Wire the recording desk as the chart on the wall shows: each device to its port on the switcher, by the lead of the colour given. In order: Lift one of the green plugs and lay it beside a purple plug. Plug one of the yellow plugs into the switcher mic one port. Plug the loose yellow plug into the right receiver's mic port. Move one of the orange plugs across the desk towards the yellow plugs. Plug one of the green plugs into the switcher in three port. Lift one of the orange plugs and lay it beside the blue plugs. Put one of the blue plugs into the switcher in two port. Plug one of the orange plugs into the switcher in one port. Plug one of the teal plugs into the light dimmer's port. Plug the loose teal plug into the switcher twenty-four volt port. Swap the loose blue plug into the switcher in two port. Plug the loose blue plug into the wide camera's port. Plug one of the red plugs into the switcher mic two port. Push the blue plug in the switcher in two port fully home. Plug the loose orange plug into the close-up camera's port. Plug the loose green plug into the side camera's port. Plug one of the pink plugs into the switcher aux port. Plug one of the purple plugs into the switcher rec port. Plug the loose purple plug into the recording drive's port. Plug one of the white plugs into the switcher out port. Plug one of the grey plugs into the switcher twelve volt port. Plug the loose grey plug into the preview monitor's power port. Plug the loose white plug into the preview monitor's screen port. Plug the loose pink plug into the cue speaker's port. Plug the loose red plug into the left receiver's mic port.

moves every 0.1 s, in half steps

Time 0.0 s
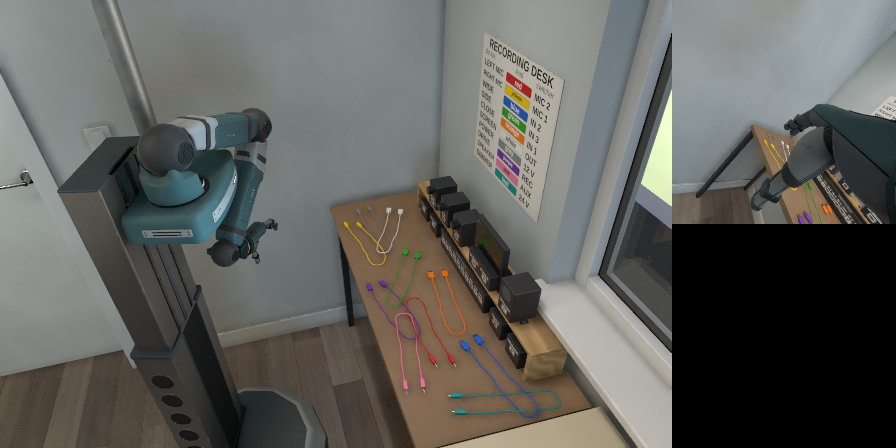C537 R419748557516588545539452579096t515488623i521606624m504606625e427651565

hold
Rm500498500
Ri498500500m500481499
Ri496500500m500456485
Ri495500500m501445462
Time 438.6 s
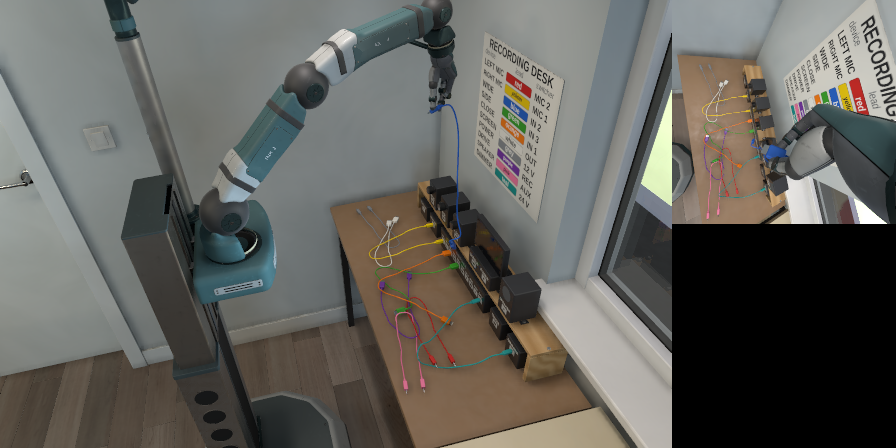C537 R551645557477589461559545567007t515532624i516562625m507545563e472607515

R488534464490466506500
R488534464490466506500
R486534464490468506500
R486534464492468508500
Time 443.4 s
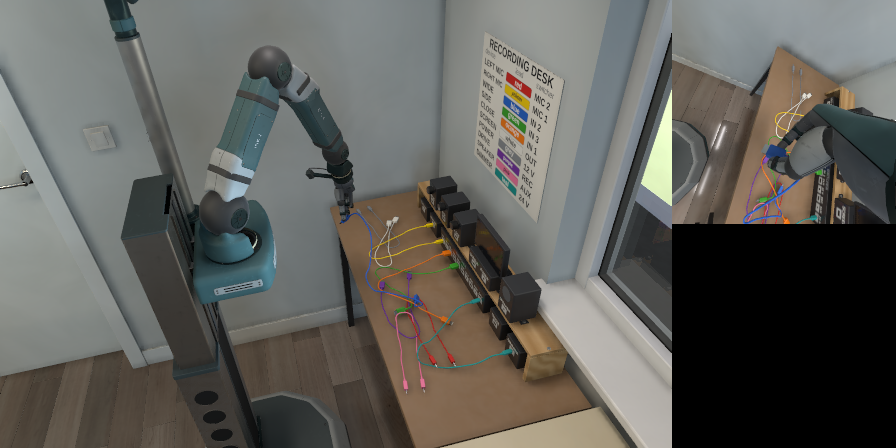C537 R484734566498590456525543586007t516532624i515563625m507545563e452600528

R505512505515534499500
R505512505515534499500
R505510505516534500500
R505510505516534500500
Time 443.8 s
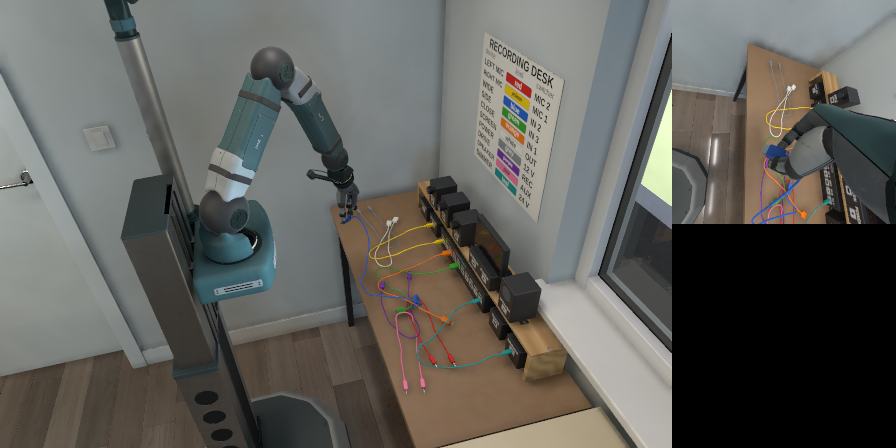C537 R485737568487594469550533580007t516532625i515563625m507545563e453600528

R505512503516534500500
R505512503516534502500
R503512503516534502500
R503512503518532502500
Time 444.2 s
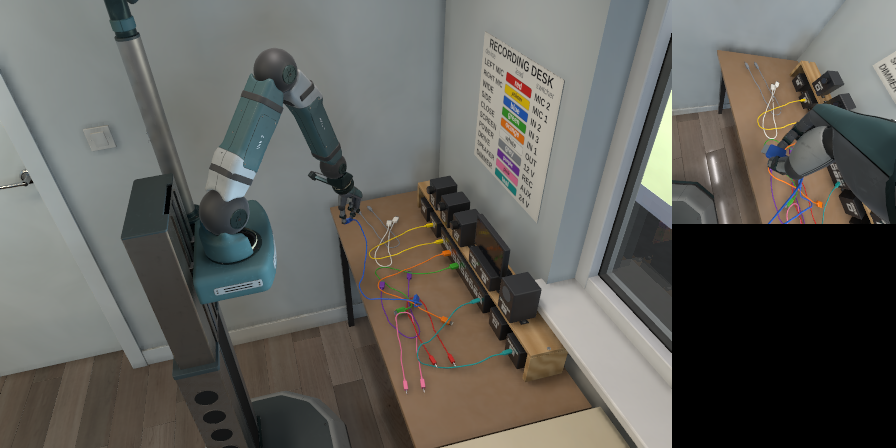C537 R486740570480597484568525569007t516532624i515563625m507545563e455602528

R505512505518532502500
R505512505518532502500
R505512503519532504500
R503512503519532504500
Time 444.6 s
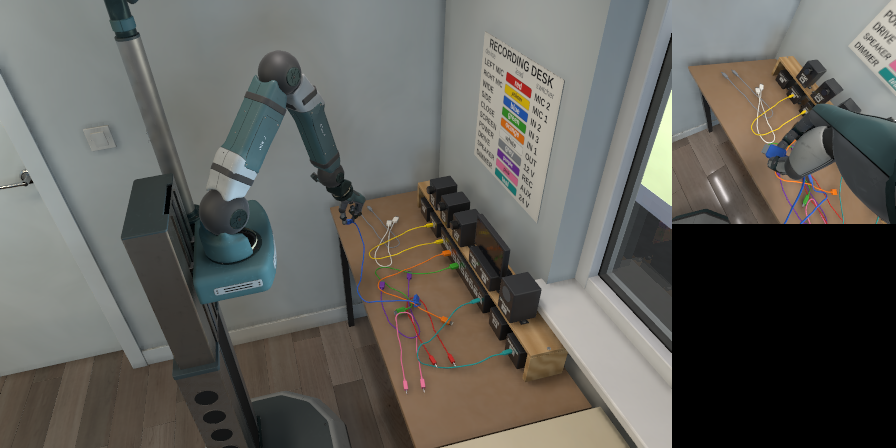C537 R487742572476597502582519553007t516532624i515563625m507545563e457604530

R503514503519532504500
R503514503521532505500
R503514505521530505500t500519494
R503514503521530505500
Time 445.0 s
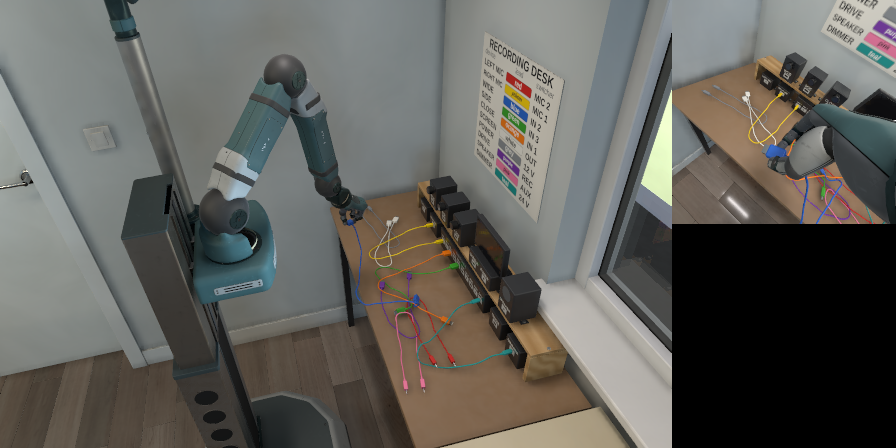C537 R487745573476594523592515535007t516532625i515563625m507545563e460607532

R503514503523530505500
R503514503523530507500
R503516503523528507500
R505520503523528507500
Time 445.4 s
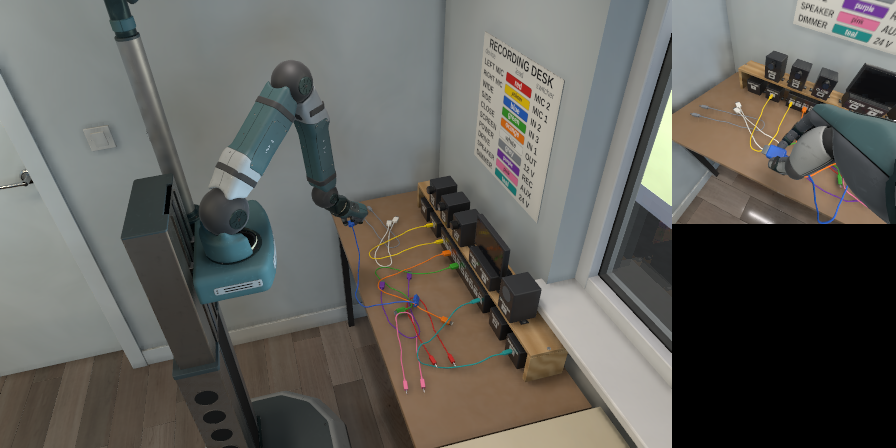C537 R488748575478588543597516517007t515532625i515563625m507545563e463612535

R509524504523528507500
R517530506523528507500
R531546509521526507500
R545560510517524506500
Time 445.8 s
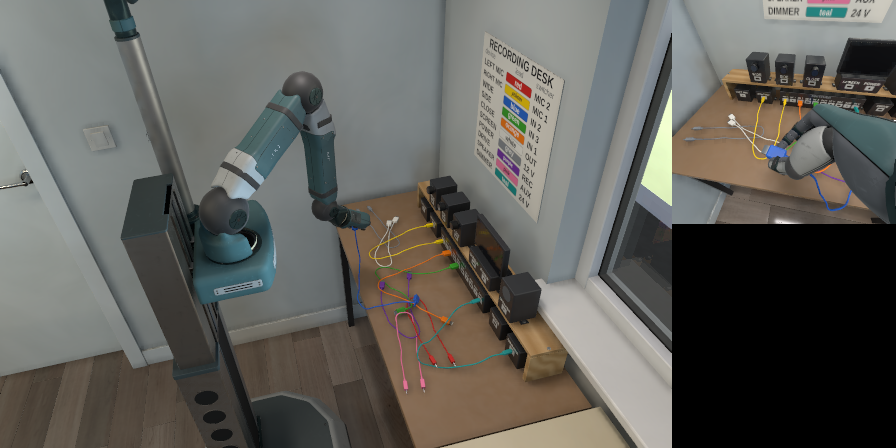C537 R492755577484578560598520500007t515532625i515563625m507545563e468622539

R555566511509518504500
R560566508504512501500
R562566506502510499500
R562568506500508500500
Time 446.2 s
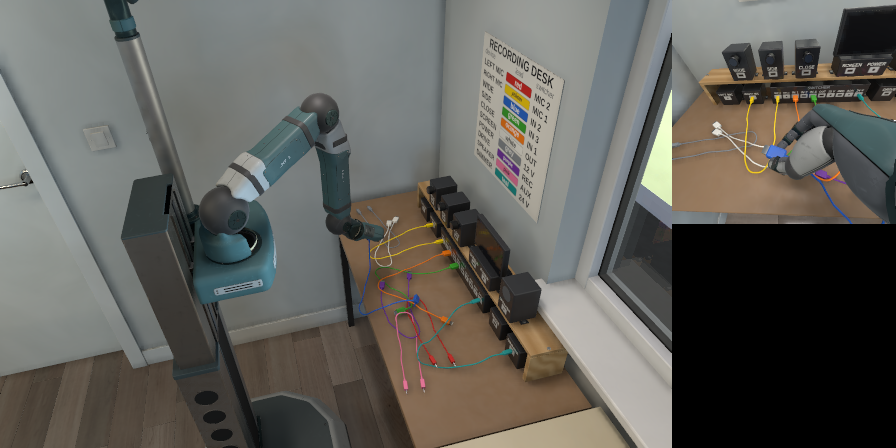C537 R504769580489575566597522491007t515532625i515563625m507545563e477637542

R562568506498508500500
R558562505500506500500
R539538501500504498500
R517514498
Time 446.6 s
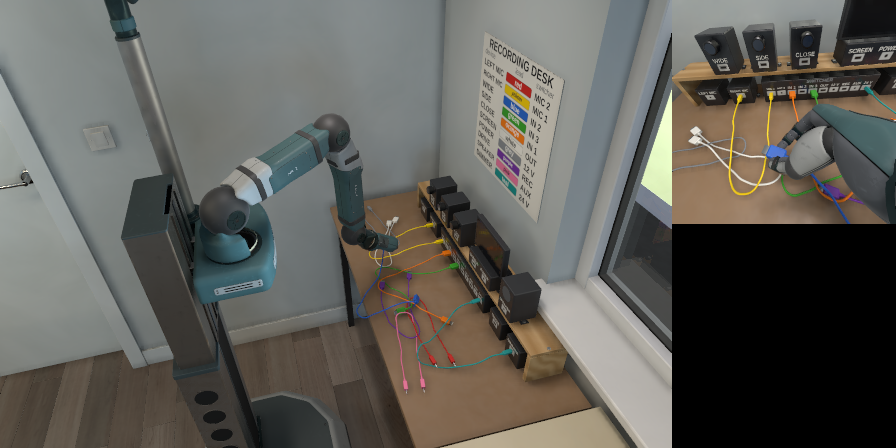C537 R515781582492575566597522487007t515532625i515563625m507545563e482650542

hold
hold
hold
hold
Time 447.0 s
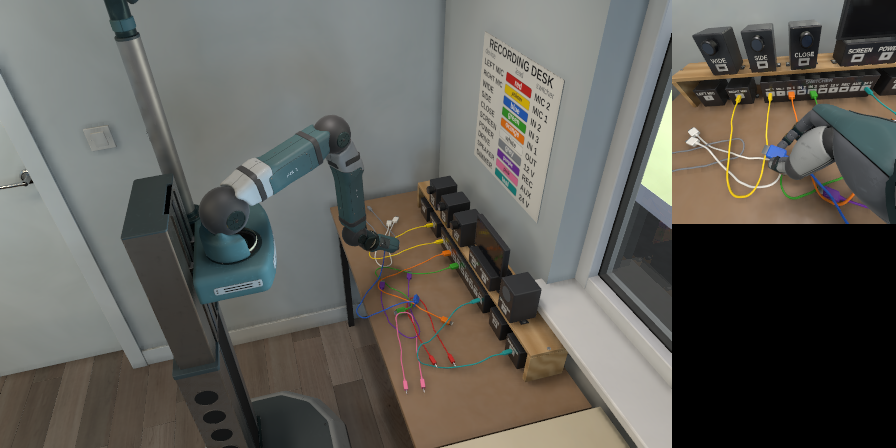C537 R515781582492575566597521487007t515532625i515563625m507545563e482650541

R524526503500502500500
R550554507500506500500
R561568510500506502500
R560564508500506500500
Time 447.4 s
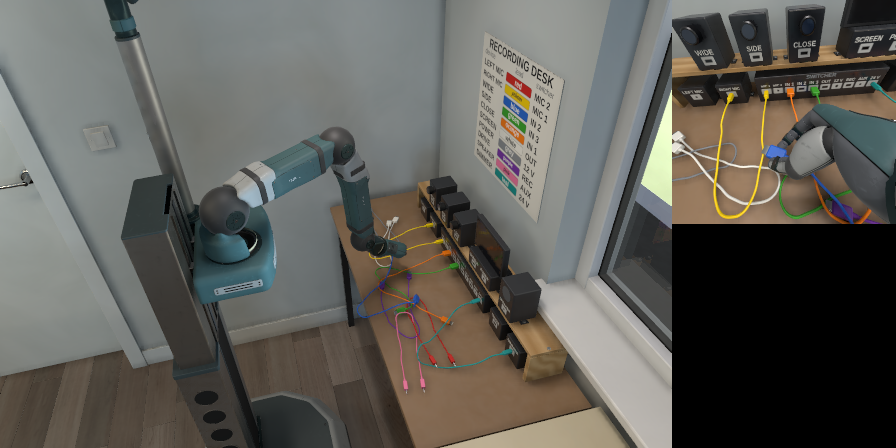C537 R523790584494575566596522484007t515532625i515563625m507545563e484660540

R556552507500506500500
R554540506500506500500
R550532505
R544526504500504498500
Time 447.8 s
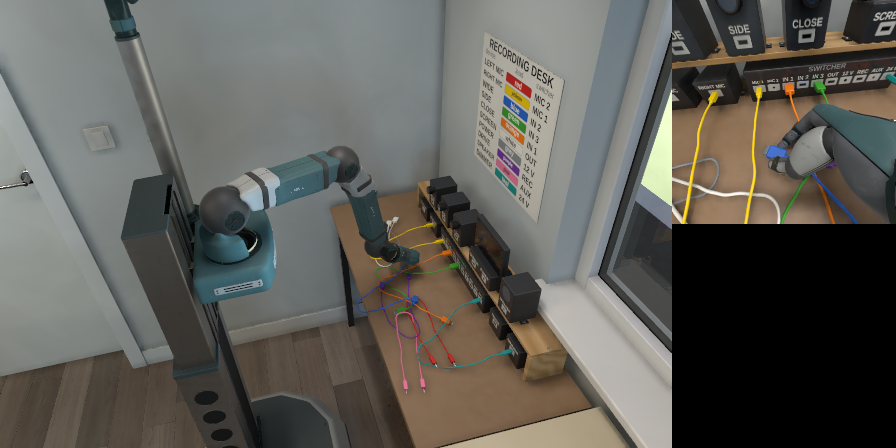C537 R534800586496575566596522480007t515532625i515563625m507545563e486672538

R534516502
R524510501500502500500
R515506499
hold
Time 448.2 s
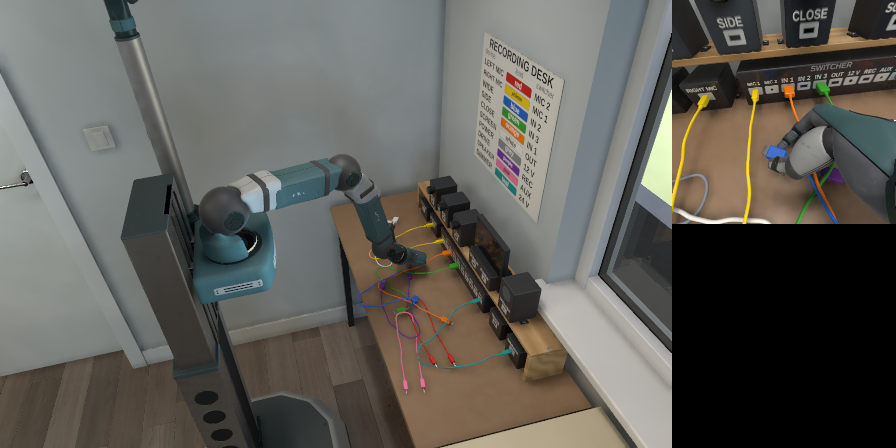C537 R539802587497575566595522479007t515532625i515562625m507545563e487677537

R500502498
hold
hold
hold
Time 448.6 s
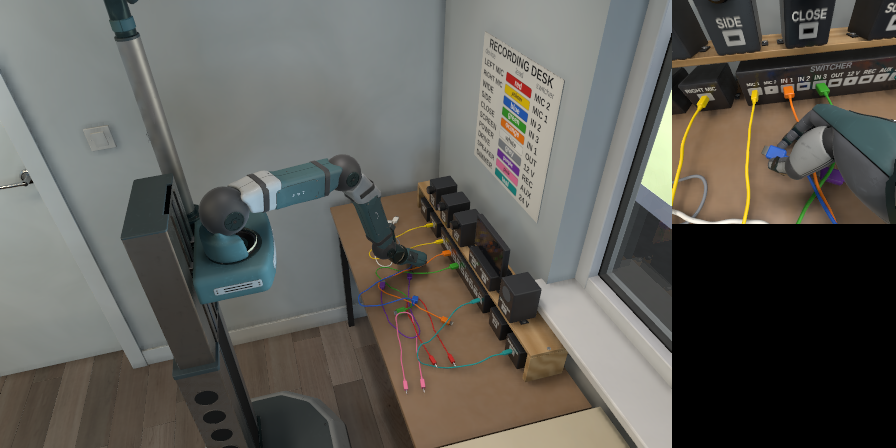C537 R540802587497575566595522479007t515532625i515562625m507545563e487677537

Ri503482494
Rt501512496i502489496m500500502
Rt500501499i500500499m500499507
Rt500495500i500505500
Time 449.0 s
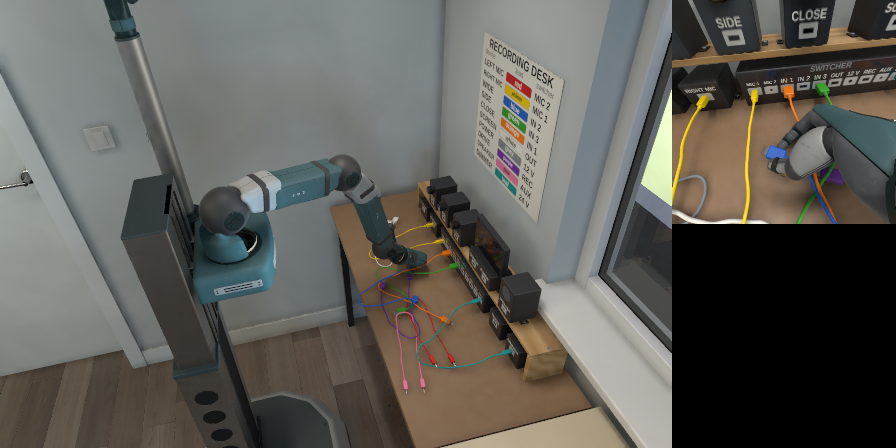C537 R540803586497575566595522479008t515531625i515562625m507544565e487677537

Rt500495499i500506500m499499509
Rt500495500i500506501
Rt500497500i499506501
Rt500499500i499506501
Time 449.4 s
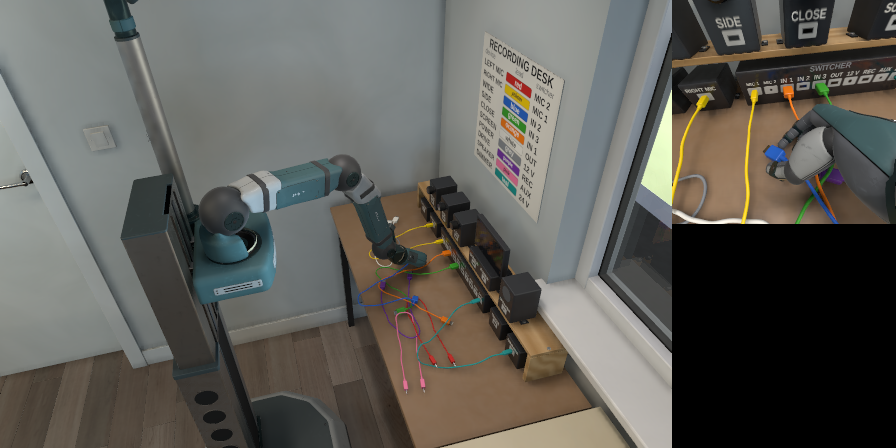C537 R540802586497575566595522479014t515525624i516565625m506543574e487677537

R500496500t500499500i499508501
R500484500i498508501
R497472495i498506500
R491468484500502500500i499500500
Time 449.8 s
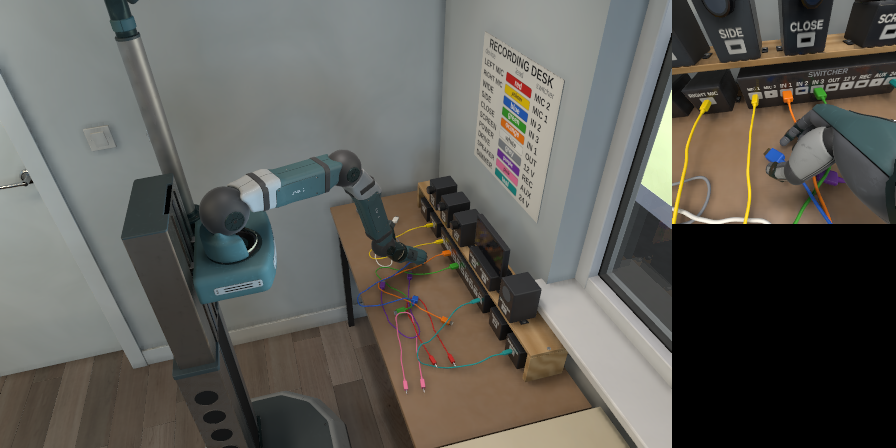C537 R539799585498575566595522479019t515524624i514573626m506543574e487673537

R484472472i500497500
R479476464500504500500i501496500
R479480466
R488488481
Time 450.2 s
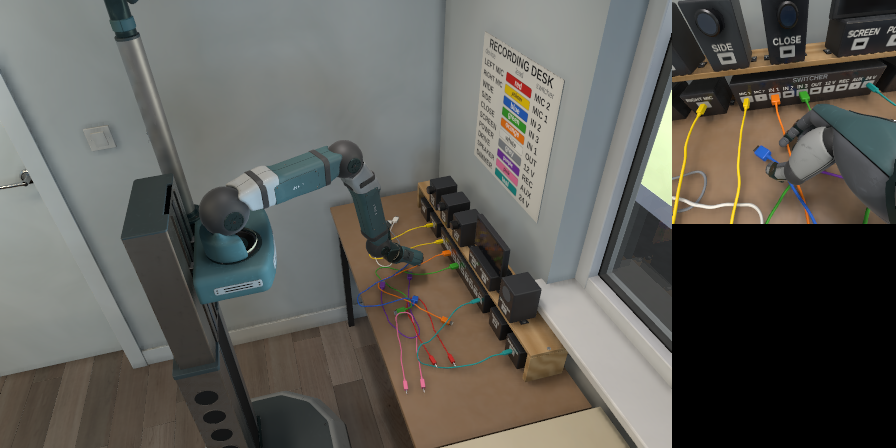C537 R535794578499575566595522477018t515524624i515570626m506543574e489666535

hold
hold
hold
hold
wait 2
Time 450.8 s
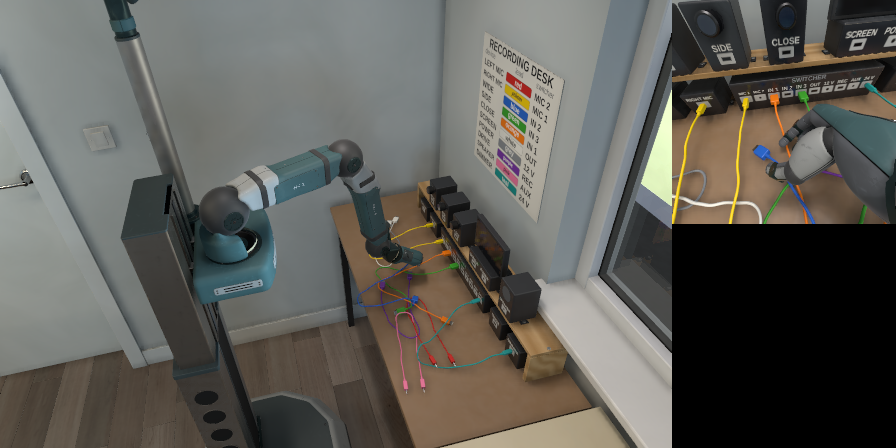C537 R535794578499575566595522477017t515524624i515570626m506543574e489665535

R484486498495492497500t500499500i500501500
R466474496488482491500
R456466494484474488500
R452466495482472488500
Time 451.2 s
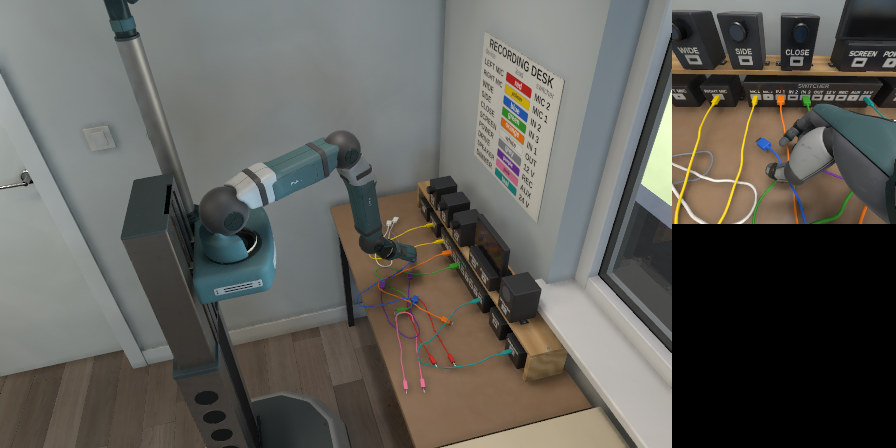C537 R528788577496581559598514488019t515523624i516571626m506543574e488659536

R449472497482472488500
R449478497482472490500
R449484499482470488500
R449488499482470488500
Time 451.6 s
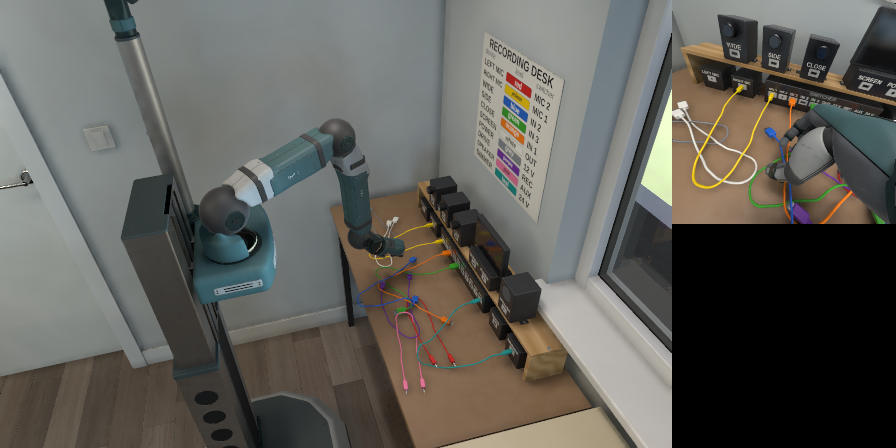C537 R518784575492588546600504508019t515523624i516571626m506543574e485651538

R451490497482470488500
R451494497484472488500
R451496499484472488500
R449496499484470488500
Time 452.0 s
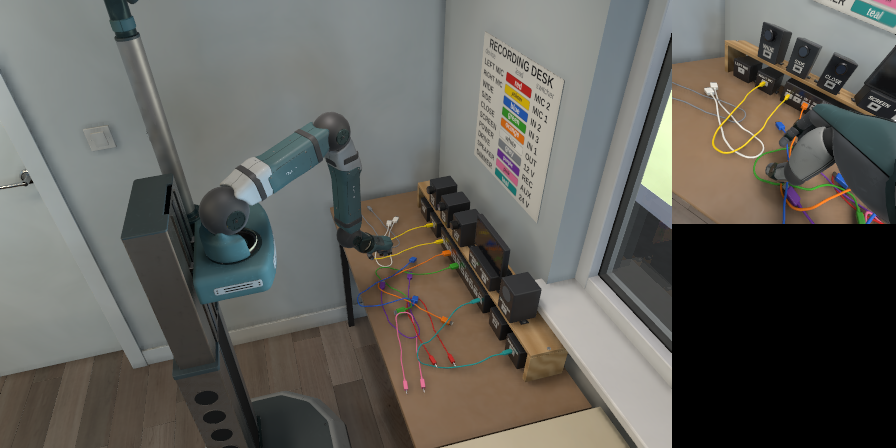C537 R508783574492594533596498529019t515523624i516571626m506543574e482648541

R449498497484470488500
R449500497485470486500
R449498497485468486500
R449498497485468486500
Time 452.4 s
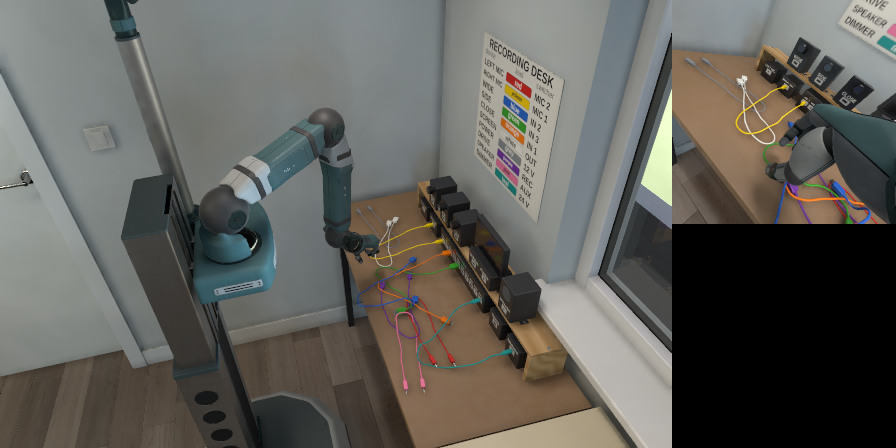C537 R497783572496598521586493551019t515523624i516571626m506543574e478646544

R449500497485468486500
R449500497485468486500
R449500497487468487500
R452500495487470487500
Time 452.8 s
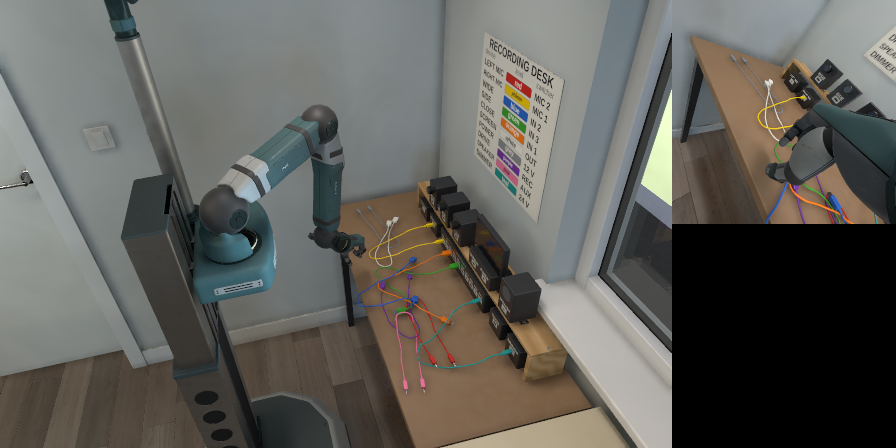C537 R487783570503599510571491570019t515523624i516571626m506543574e474646548

R452500495487470487500
R454500496489470487500
R454500496489470487500
R454500496489470487500
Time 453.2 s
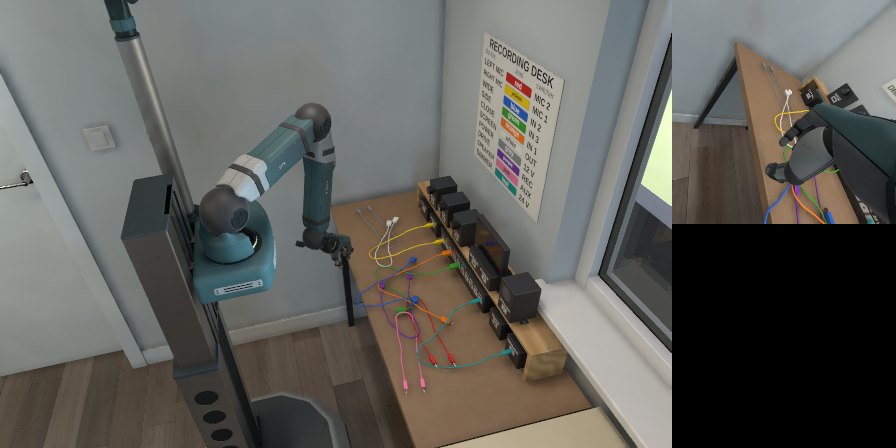C537 R478783569512599502553492585019t515523624i516571626m506543574e470646552

R454500496489468487500
R454500496489468485500
R454500494489468487500
R456500496491468488500
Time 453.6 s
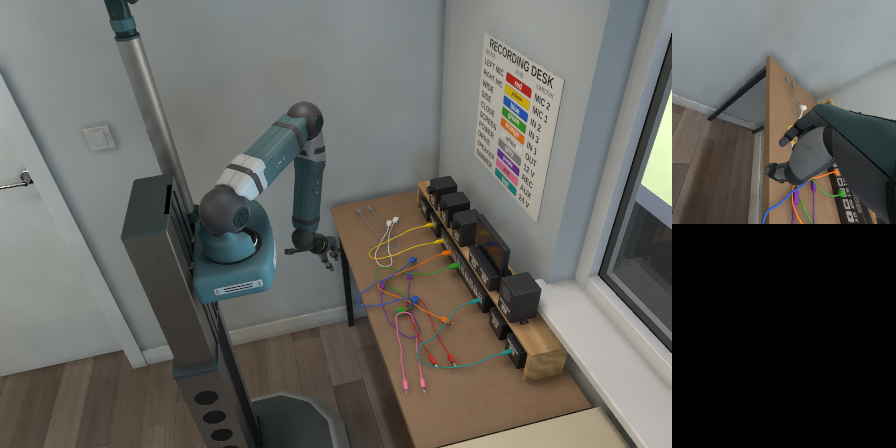C537 R470783568521598498534494594019t515523624i516571626m506543574e464646556

R456500494491470486500
R456500494491468486500
R456500494491468486500
R458498494493470488500
